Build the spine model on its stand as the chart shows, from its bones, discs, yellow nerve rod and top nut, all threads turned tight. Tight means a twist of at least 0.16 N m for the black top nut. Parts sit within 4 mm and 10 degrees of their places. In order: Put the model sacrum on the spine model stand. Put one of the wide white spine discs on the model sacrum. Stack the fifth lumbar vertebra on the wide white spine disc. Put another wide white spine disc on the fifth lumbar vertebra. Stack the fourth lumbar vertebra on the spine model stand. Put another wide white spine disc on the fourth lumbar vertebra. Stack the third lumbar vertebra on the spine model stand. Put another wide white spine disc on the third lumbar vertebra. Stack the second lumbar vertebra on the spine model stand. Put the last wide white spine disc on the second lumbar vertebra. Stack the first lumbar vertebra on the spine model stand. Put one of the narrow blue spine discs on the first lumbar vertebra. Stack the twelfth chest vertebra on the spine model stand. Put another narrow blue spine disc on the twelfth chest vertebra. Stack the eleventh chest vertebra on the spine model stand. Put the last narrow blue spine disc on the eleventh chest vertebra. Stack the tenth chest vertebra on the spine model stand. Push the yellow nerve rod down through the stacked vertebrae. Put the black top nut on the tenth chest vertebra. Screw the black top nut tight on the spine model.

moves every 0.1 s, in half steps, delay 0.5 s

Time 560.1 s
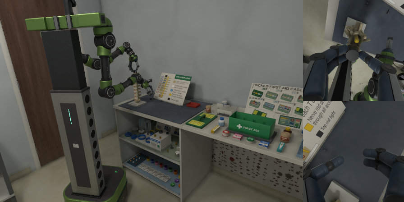C518 R496637714558581500483513402036t500473629i512526630m488527631e406603630 L453585748499600501583501445022t500519645i512481646m488480646e371559709

hold
hold
hold
Lt500496499i500502500m500503500
L496496499500492500500t500501500i500501500m500501500
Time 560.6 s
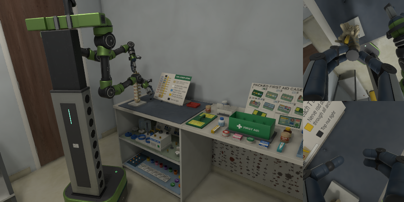C518 R496637714558581500483513402036t500473629i512526630m488527631e406603630 L453585748500600500531500405022t500519645i512481646m488480646e377542715

L496498501500456500500t500502500i500499500m500499500
L496498501500414500500t500502500i500498500m500498500
L498498498500384500500
L497498497500370500500
L497498497500366498500
L498498498500366498500
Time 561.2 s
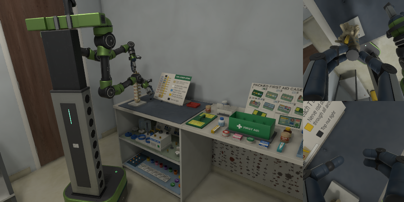C518 R496637714558581500483513402036t500473629i512526630m488527631e406603630 L453585748500600500532500405024t500521645i512480646m488480646e377541715

L498498498502366498500
L500498498502372498500
L500498498502408498500
L500498498502450498500t500500499
Lt500501500i500499500
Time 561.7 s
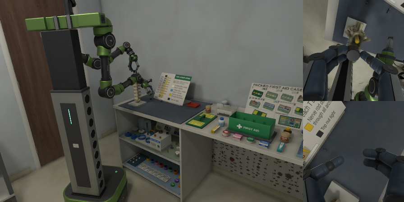C518 R495637714558581500483512402036t500473629i512526630m488527631e406603630 L453585749499600500592501461027t500523645i512479646m488478646e371558710

hold
hold
hold
Lt500497501i500504501m500504501
L496498499500502500500
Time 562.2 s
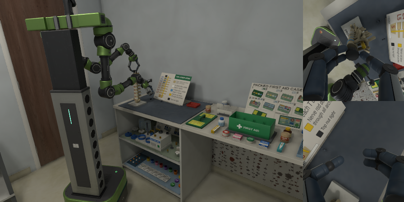C518 R496637714558581500483513402036t500473629i512526630m488527631e406603630 L453585749500600500596500527027t500522645i512479646m488478646e369566703

L496498499500504500500t500496500m500505500
Lt500499499i500501499m500502499
L498500498500504500500t500496498i500503498m500504498
L498498498500510500500t500492497i500506497m500506497
L498498498500546500500
L497498497500586500500t500492497i500507498m500507498
L497498497500614500500
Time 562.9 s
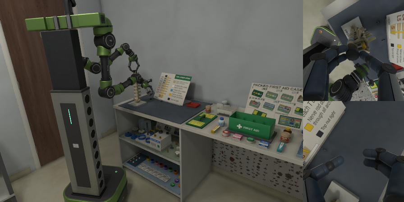C518 R495637714558581500483513402036t500473629i512526630m488527631e406603630 L453585749500600500596500528024t500521646i512480647m488479647e369566703

L497496497500628498500t500492498i500506499
L495496497500632498500
L495496497498634498500
L495496497498634498500
L495496497498628498500
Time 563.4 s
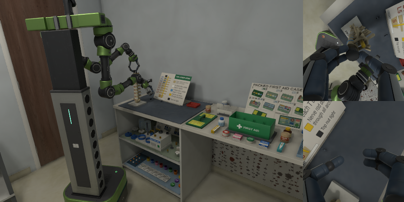C518 R496637714558581500483513402036t500473629i512526630m488527631e406603630 L453585749499600500599501514022t500520645i512481646m488480646e369565705

L495496497498592498500
hold
L495496497498520500500
hold
hold
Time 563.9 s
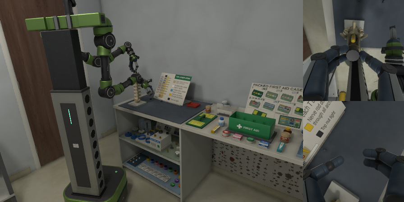C518 R496637714558581500483513402036t500473629i512526630m488527631e406603630 L453585748499600501571501430022t500520645i512482646m488481646e374552712

hold
L495498497500498500500t500496498i500502499m500503499
L496498499500490500500t500501500i500501500m500501500
L498498498502454500500t500502500i500499500m500499500
L498498498502414500500t500503500i500497500m500497500
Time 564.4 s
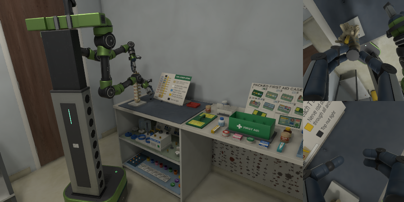C518 R496637714558581500483512402036t500473629i512526630m488527631e406603630 L453585748500600500529500404022t500520645i512482646m488481646e377541715

L498498498500384500500i500496500m500497500
L498498498500372498500t500502500
L498498498500366498500t500501500
L499498496500366498500i500498500m500499500
L499498496500366498500
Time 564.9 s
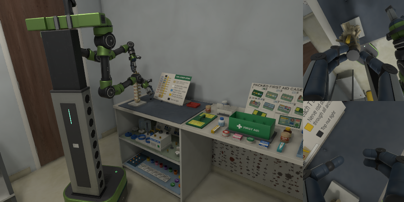C518 R496637714558581500483512402036t500473629i512526630m488527631e406603630 L453585748500600500536500407024t500522645i512481646m488480646e377543715

L500498498502372498500m500499500
L500498498502408498500t500501500
hold
hold
hold
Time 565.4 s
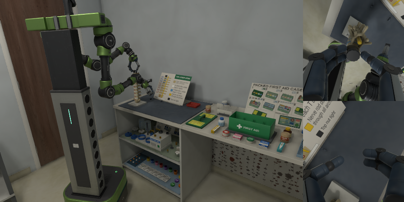C518 R495637714558581500483512402036t500473629i512526630m488527631e406603630 L453585749499600500598501479030t500524645i512477646m488477647e370561708

hold
hold
Lt500496500i500505500m500505500
L498498498500502500500
Lt500496500m500505500
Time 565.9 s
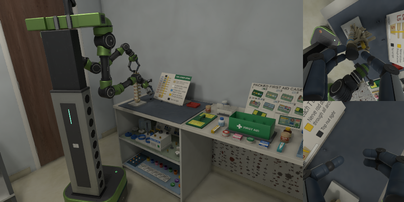C518 R496637714558581500483513402036t500473629i512526630m488527631e406603630 L453585749500600500596500528032t500525645i512476646m488476647e369566703

L496498499500504500500t500496500i500499500m500499500
Lt500499499i500502499m500503499
L498498498500510500500t500496498i500505498m500506498
L498498498500546500500t500493497i500508497m500509497
L497498497500586500500i500507498
L497498497500614500500t500493498
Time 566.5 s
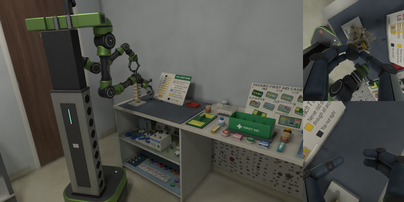C518 R495637714558581500483513402036t500473629i512526630m488527631e406603630 L453585749500600500596500528025t500521645i512479647m488479647e369566703

L497496497500628498500
L497496497498632498500
L497496497498634498500m500506498
L495496497498634498500
L495496497498628498500
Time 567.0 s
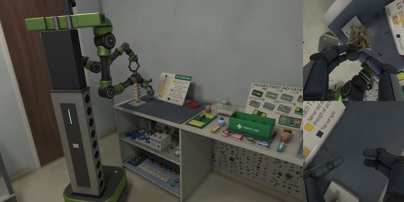C518 R496637714558581500483513402036t500473629i512526630m488527631e406603630 L453585748499600500600501498022t500520644i512481646m488481646e369565705

L495496497498592498500
hold
hold
hold
L495496497500502500500
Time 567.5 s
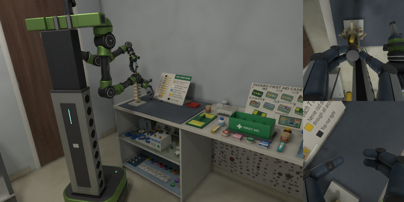C518 R496637714558581500483513402036t500473629i512526630m488527631e406603630 L453585748499600501557501418022t500520644i512482646m488481646e374551712

Lt500496499i500502500m500504499
hold
Lt500498500i500501500m500502500
L498498498500498500500t500499500i500501500m500501500
L498498498500474500500t500501500i500499500m500499500
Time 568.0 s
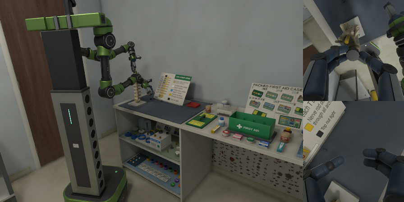C518 R496637714558581500483512402036t500473629i512526630m488527631e406603630 L453585748500600500529500404022t500520644i512482646m488481646e377541715

L498498500500434500500t500502500i500498500m500498500
L498498498500396500500
L498500498500376500500
L497498497500368498500t500500499
L497498497500366498500
L498498498500366498500
L498498498502366498500t500500501i500498500m500499500
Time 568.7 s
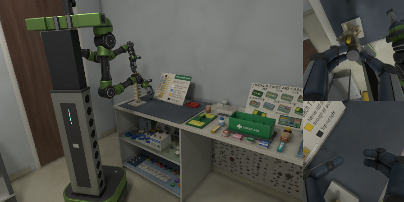C518 R496637714558581500483513402036t500473629i512526630m488527631e406603630 L453585748500600500548500413026t500523645i512480646m488479647e376545714

L500498498502388498500t500501501m500498500
L500496498502430498500i500498500
Lt500501500
L498498498t500501500i500499500
hold
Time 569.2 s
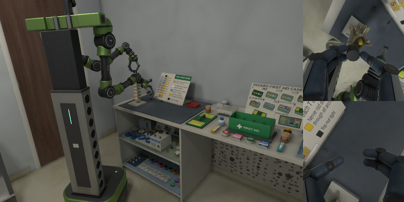C518 R495637714558581500483513402036t500473629i512526630m488527631e406603630 L453585749499600500599501489027t500523644i512479646m488478647e370562707

hold
Lt500497500i500504500m500504500
L497498497500502500500t500496500i500505500m500505500
Lm500505500
L498498498500504500500i500501500m500501500
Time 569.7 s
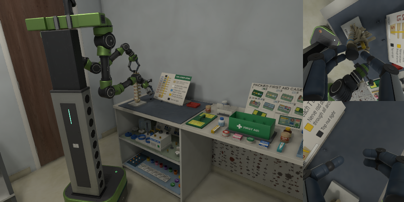C518 R496637714558581500483512402036t500473629i512526630m488527631e406603630 L453585749500600500596500529031t500524645i512477646m488476647e369566703

L498498498500504500500t500498499i500502499m500503499
L498500498500512500500t500495498i500505498m500506498
L498500498500546500500t500492497i500507497m500508497
L498498498500584500500t500493498i500507498
L497498497500614500500t500493498i500507498
L497498497500628498500
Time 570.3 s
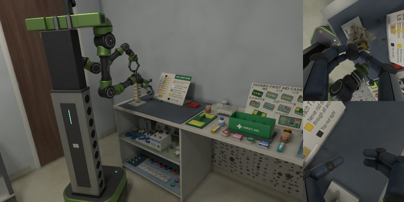C518 R495637714558581500483513402036t500473629i512526630m488527631e406603630 L453585749500600500596500528025t500521645i512480647m488479647e369566703

L495498497500632498500
L495496497500634498500
L496496499498634498500
L496496499498628498500
L495496497498592498500
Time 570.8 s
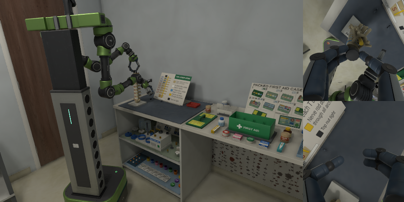C518 R496637714558581500483513402036t500473629i512526630m488527631e406603630 L453585748499600500598501480022t500520644i512481646m488481646e370563706

hold
L495496497498520500500
hold
hold
hold
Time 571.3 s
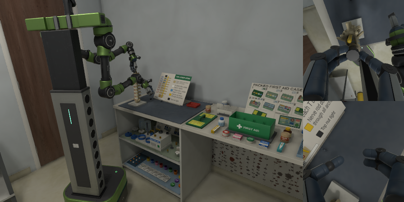C518 R496637714558581500483513402036t500473629i512526630m488527631e406603630 L453585748500600501542501409022t500520644i512482646m488481646e375547714

L498496498t500496499i500503499m500503499
L498498498500490500500t500501500i500501500m500501500
L498498500502454500500t500502500i500499500m500498500
L498498500502414500500t500502500i500497500m500497500
L498498498500384500500
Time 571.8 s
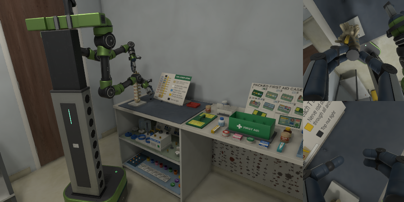C518 R496637714558581500483512402036t500473629i512526630m488527631e406603630 L453585748500600500529500404022t500520644i512481646m488481646e377541715

L497498497500372498500
L497498497500366498500
L497498497500366498500
L498498498500366498500
L500498498502372498500t500501500i500499500m500499500
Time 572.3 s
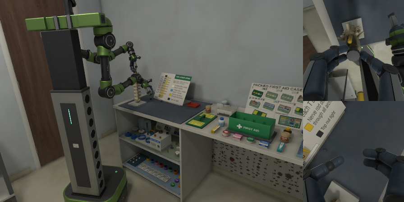C518 R496637714558581500483512402036t500473629i512526630m488527631e406603630 L453585749500600501549501413026t500523645i512481646m488479646e375547714

L500498498502408498500
L500498498i500498500
Lt500501500m500499500
hold
hold
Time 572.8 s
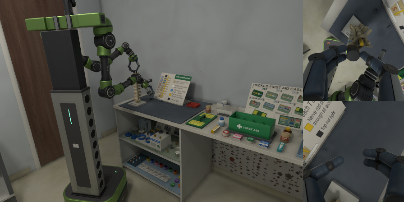C518 R495637714558581500483512402036t500473629i512526630m488527631e406603630 L453585749499600500600501498028t500523645i512478646m488478646e370563706

hold
Lt500496501i500504501m500504501
L498498498500502500500
Li500504500m500505500
L496498499500504500500t500499499i500501499m500502499
Lt500497498i500503498m500504498
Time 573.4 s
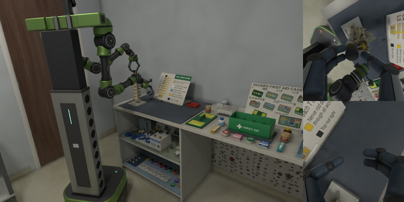C518 R496637714558581500483512402036t500473629i512526630m488527631e406603630 L453585749500600500596500529031t500524645i512476646m488476646e369566703

L498498498500510500500t500494497i500505498m500506497
L498498498500546500500t500493498i500506499m500506498
L498498498500586500500m500506498
L497496497500614500500
L497496497500628498500t500493498i500506498m500507498
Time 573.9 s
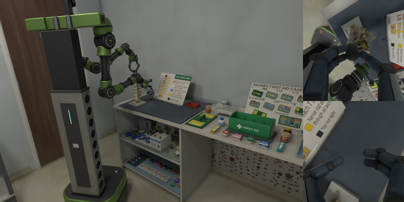C518 R495637714558581500483513402036t500473629i512526630m488527631e406603630 L453585749500600500596500528025t500521646i512479647m488479647e369566703

L495498497500632498500
L495498497498634498500t500492497
L496496499498634498500
L496496499498628498500
L495496497498592498500
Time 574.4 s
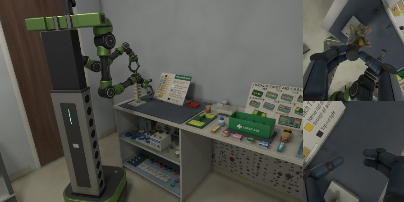C518 R496637714558581500483513402036t500473629i512526630m488527631e406603630 L453585748499600501598501480022t500520645i512481646m488480646e370563706

L495496497498552498500
hold
hold
hold
hold
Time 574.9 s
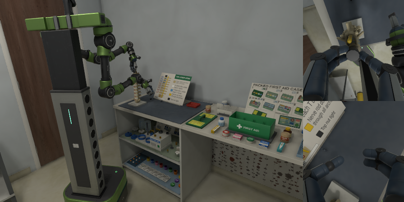C518 R496637714558581500483513402036t500473629i512526630m488527631e406603630 L453585748500600501543501410022t500520644i512482646m488481646e375547714

Lt500496499i500502499m500503499
L498496498500490500500t500501500i500501500m500501500
L498496500500454500500t500502500i500499500m500498500
L498498500500414500500t500502500i500498500m500498500
L498498498500384500500m500498500
L497500497500370500500i500498500
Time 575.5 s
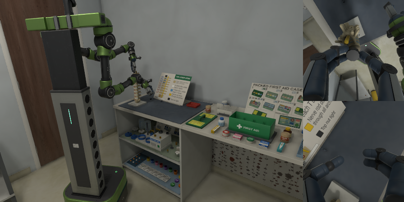C518 R496637714558581500483513402036t500473629i512526630m488527631e406603630 L453585748500600500529500404022t500520644i512481646m488481646e377541715

L497498497500366498500
L497498497500366498500
L498498498502366498500
L500498498502374498500i500498500m500499500
L500498498502410498500t500501500m500498500
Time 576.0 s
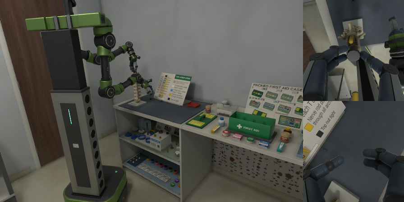C518 R496637714558581500483512402036t500473629i512526630m488527631e406603630 L453585749499600501563501423027t500523645i512480646m488479646e374551713

L500498498502450498500
hold
Lt500501501i500499501
hold
hold
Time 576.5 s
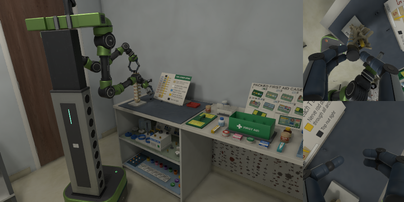C518 R496637714558581500483512402036t500473629i512526630m488527631e406603630 L453585749499600500600501507028t500523645i512479646m488478646e369565705

Lt500495500i500505500m500504500
L498498498500502500500
L496498499500504500500t500495500i500505500m500504500
L498498498500504500500t500499499i500501499m500501499
L498498498500504500500t500496498i500504498m500503499
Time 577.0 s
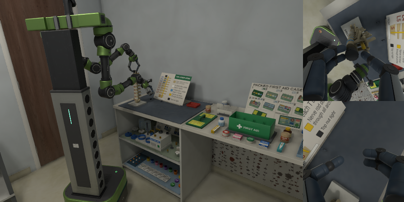C518 R496637714558581500483512402036t500473629i512526630m488527631e406603630 L453585749500600500596500529031t500525646i512476647m488476646e369566703

L498498498500510500500t500491496i500507497m500507498
L498498498500546500500t500490497i500508498m500508498
L497498497500586500500i500509498m500509498
L497496497500614500500t500491497
L497496497500628498500
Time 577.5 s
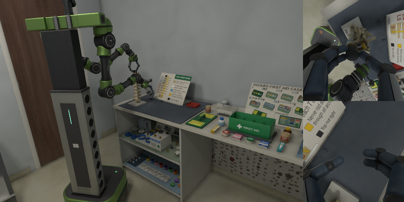C518 R495637714558581500483513402036t500473629i512526630m488527631e406603630 L453585749500600500596500527025t500520645i512479647m488478646e369566703

L495498497498632498500t500490497
L495498497498634498500
L495496497498634498500
L495496497498626498500
L495496497498590498500
